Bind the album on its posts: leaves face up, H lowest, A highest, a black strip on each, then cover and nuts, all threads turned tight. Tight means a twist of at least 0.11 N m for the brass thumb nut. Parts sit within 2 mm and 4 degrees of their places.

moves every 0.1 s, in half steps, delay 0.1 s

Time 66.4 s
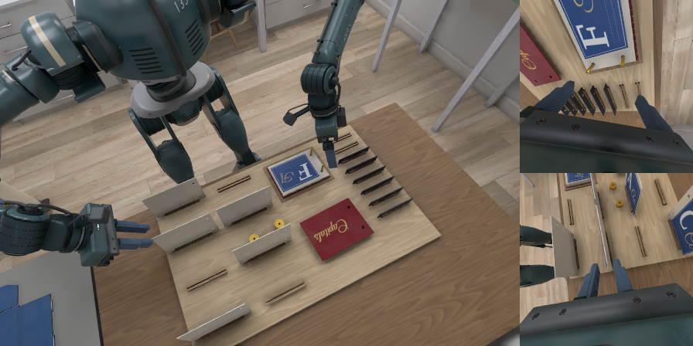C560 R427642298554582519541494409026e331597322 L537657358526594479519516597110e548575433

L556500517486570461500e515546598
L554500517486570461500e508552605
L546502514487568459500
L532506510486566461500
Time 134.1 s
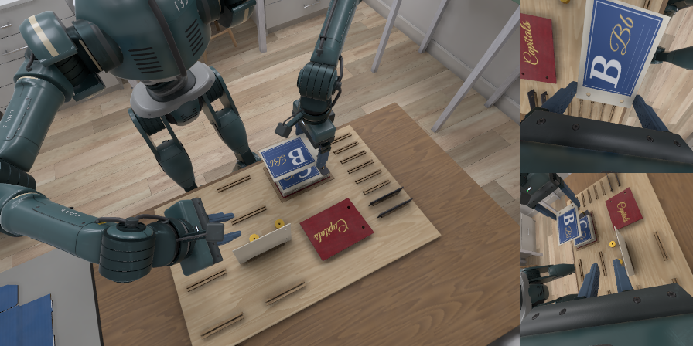C560 R476628295551579536537517409026e381593304 L519649352501600500461500592100e542567420

R487562469465494491500 L502550501
R493560485483498496500 L501534498
R498546496 L500522500
R500524500 L500508500
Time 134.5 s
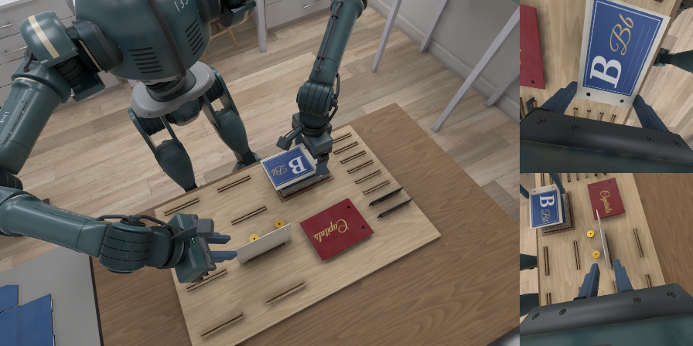C560 R473640289555582518541493409026e373596305 L519659353501600501459500591100e542572417

R499510502
L500500500
hold
R500500500
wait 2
L508500503
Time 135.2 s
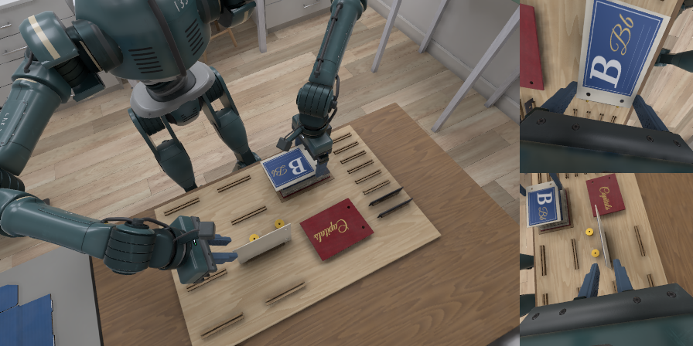C560 R473642289554582518541493409026e373597305 L519659353501600501460500591100e542572417

L515500506
L522500507
L523502509
L515502506
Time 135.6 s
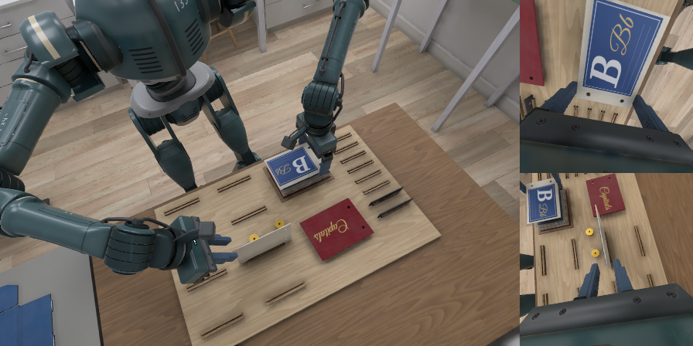C560 R473642289554582519541493409026e373597305 L523659354501600500460500591100e543573419

L507502505
L502506501
L500512500
L500522500
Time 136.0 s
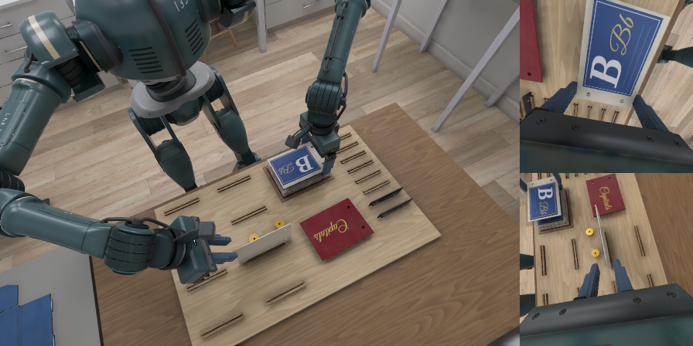C560 R473642289554582519541493409026e373597305 L524661355501600501460500591100e544574420

L500526500
L500520500e504520498
Le504520501
L500502500
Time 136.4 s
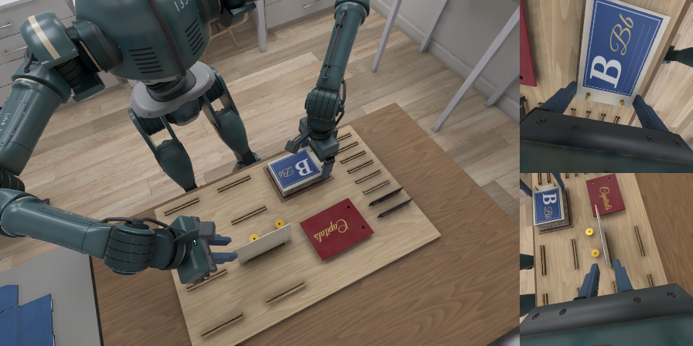C560 R473642289554582519541493409026e373597305 L524664354501600501460500591100e545577419

hold
hold
hold
L501500498500500500511
hold
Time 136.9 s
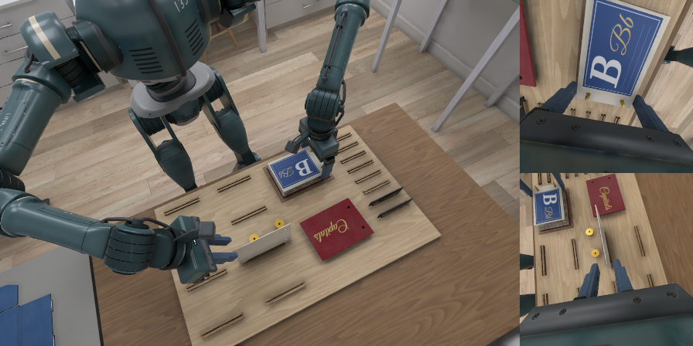C560 R473642289554582519541493409026e373597305 L524665355501600501460500591100e545578420

L500500500
hold
L500492500
L504478498499502497500
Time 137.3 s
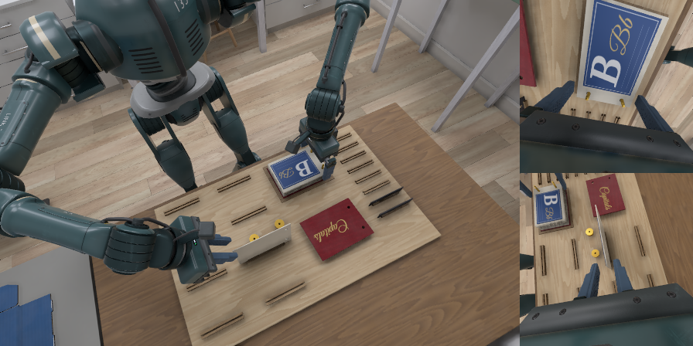C560 R473642289554582519541493409026e373597305 L524664354501600501460500591110e545577420

L517466490496514492500
L536462479494530484500
L558472469491548474500
L573486458488562465500
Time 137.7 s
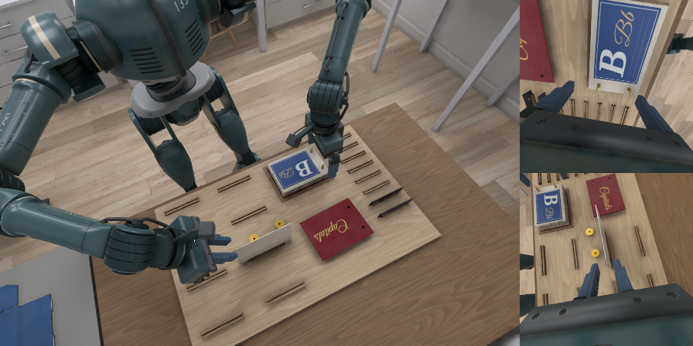C560 R473642289554582519541493409026e373597305 L529658351509600497474506596110e545575421

L583498453487568462500e501498503
L586500450486570461500e508514510
L586498450486570461500e512522521
L586500452486570461500
